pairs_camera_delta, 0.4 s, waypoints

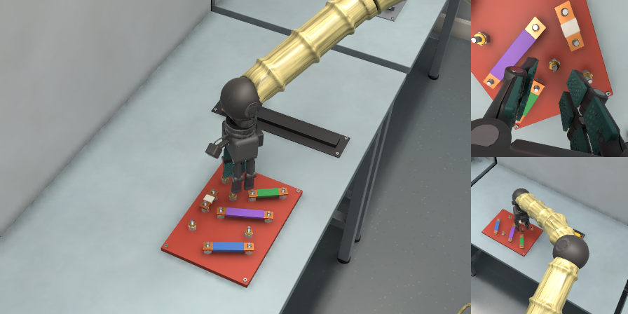R 7 44 1631, -3 70 71, -37 -67 64, 39. Base. Camera 1289, 3 -70 -72

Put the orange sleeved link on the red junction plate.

position x=+19 y=-101 z=+100 rotation rx=+0.7 ry=-14.3 rz=-15.0 | base forward=+0 left=+0 turn_left=+0.0
